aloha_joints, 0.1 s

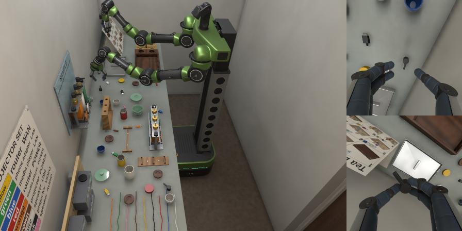R joints 20 73 63 -21 -100 -157, 723 -498 313, 0 0 -100, -60 80 0, 14, tips 0 -16 145, 12 15 146, -12 15 146. L joints -24 62 54 -19 -82 -144, 762 -64 132, -2 -9 -100, 98 22 -4, 42, tips 0 30 146, 12 -29 146, -12 -29 147. Torso joints 500. Base. Camera 455 1545 1288, -13 -71 -69, -99 11 7
[-0.427, 1.074, 0.944, -0.328, -1.433, -2.517, 0.33, 0.000, 0.030, 0.146, 0.012, -0.029, 0.146, -0.012, -0.029, 0.147, 0.352, 1.279, 1.094, -0.365, -1.747, -2.746, 0.11, 0.000, -0.016, 0.145, 0.012, 0.015, 0.146, -0.012, 0.015, 0.146, 0.500, 0.000, 0.000, 0.000]

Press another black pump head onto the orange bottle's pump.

[-0.429, 1.086, 0.771, -0.256, -1.245, -2.512, 0.33, 0.000, 0.030, 0.146, 0.012, -0.029, 0.146, -0.012, -0.029, 0.147, 0.352, 1.279, 1.094, -0.365, -1.748, -2.747, 0.00, 0.000, -0.001, 0.139, 0.012, 0.004, 0.141, -0.012, 0.002, 0.140, 0.500, 0.000, 0.000, 0.000]
